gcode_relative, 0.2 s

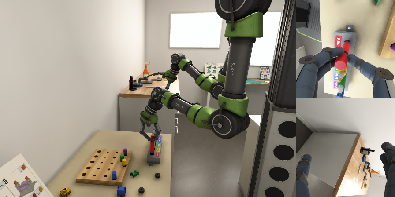R 569 -374 320, 80 -25 -54, 52 -16 84, 126, tips 0 -75 146, 12 74 147, -12 74 147. L 427 85 128, -11 -4 -99, 95 30 -11, 8, tips 0 11 142, 12 -13 145, -12 -17 147. Base. Camera 73 889 594, 40 -87 -28, -91 -42 0

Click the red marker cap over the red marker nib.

T2 G91 G1 X0.2 Y-0.4 Z12.4 A0.0 B0.0 C0.0 S12.7
T2 M100 (thumb) 0.0 3.4 0.5
T2 M100 (index) 0.0 -3.5 0.5
T2 M100 (middle) 0.0 -2.7 0.4
